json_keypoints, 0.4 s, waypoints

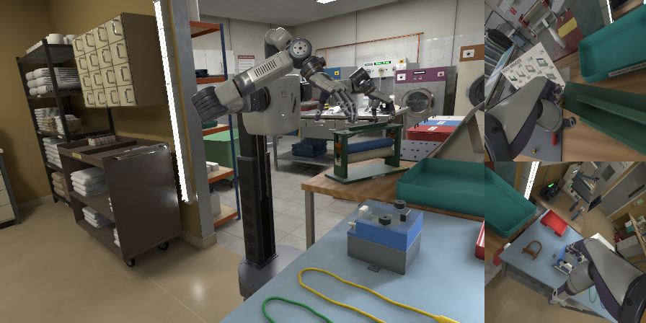R 518 -340 324, 0 0 -100, 100 0 0, 96, tips 15 -12 123, 21 106 124, 4 106 125, -13 107 122, -28 104 102. L 480 240 235, 0 0 -100, -94 -34 0, 28, tips 15 -18 125, 14 -80 125, 6 -43 74, -10 -40 66, -22 -39 60. Base. Camera 912 -1178 444, -66 70 -26, 74 67 -8
{"right": {"points": [518.3, -339.9, 444.2, 460.2, -339.9, 324.3, 576.2, -340.0, 324.1], "thumb": [15.0, -12.0, 123.1], "index": [21.1, 105.6, 124.2], "middle": [4.0, 106.3, 125.3], "ring": [-12.5, 106.7, 121.6], "little": [-28.1, 104.4, 102.2]}, "left": {"points": [480.0, 239.1, 355.2, 457.2, 231.4, 235.2, 502.7, 247.8, 235.2], "thumb": [14.9, -18.1, 124.7], "index": [14.0, -79.6, 125.5], "middle": [6.4, -43.3, 74.5], "ring": [-10.2, -40.2, 65.8], "little": [-21.6, -39.1, 59.8]}, "base": [0.0, 0.0, 0.000]}

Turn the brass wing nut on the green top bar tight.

{"right": {"points": [517.6, -339.6, 444.6, 459.6, -339.6, 324.6, 575.6, -339.7, 324.6], "thumb": [14.9, -12.0, 123.1]}, "left": {"points": [455.3, 265.7, 354.2, 433.4, 258.2, 234.2, 476.8, 273.8, 234.2], "thumb": [14.9, -18.0, 124.7], "index": [14.9, -74.4, 125.6], "middle": [6.4, -43.6, 73.8], "ring": [-10.3, -40.2, 65.5], "little": [-21.3, -39.1, 59.9]}, "base": [0.0, 0.1, 0.000]}
